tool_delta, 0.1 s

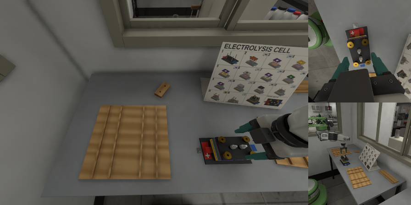R 300 360 66, 0 100 0, -2 0 100, 69. Base. Camera 523, 0 85 52, 100 0 0

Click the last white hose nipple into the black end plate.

R498513463500500500525 B500500500
